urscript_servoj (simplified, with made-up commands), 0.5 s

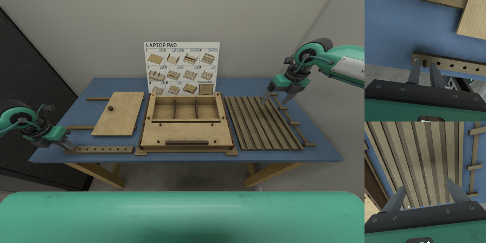R joints 116 68 -114 105 -81 88 36, 540 -417 128, 0 0 -100, -1 -100 0, 90. L joints 89 98 -96 127 -94 84 29, 367 489 31, 0 0 -100, 0 -100 0, 21. Torso joints 586. Base. Head 0 52. Camera 129 0 505, 62 0 -79, 0 -100 0
right: servoj([2.0304, 1.1844, -1.9915, 1.8366, -1.4077, 1.5355, 0.6218])
right: rq_move(47)
left: servoj([1.5466, 1.7163, -1.6731, 2.2138, -1.6430, 1.4638, 0.5017])
left: rq_move(207)
set_torso([0.586])
set_base([0.000, 0.000, 0.0000])
set_head([-0.0013, 0.9013])

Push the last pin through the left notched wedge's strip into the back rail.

left: servoj([1.5443, 1.7156, -1.6748, 2.2111, -1.6444, 1.4609, 0.4999])
left: rq_move(255)
set_base([0.000, 0.000, 0.0001])
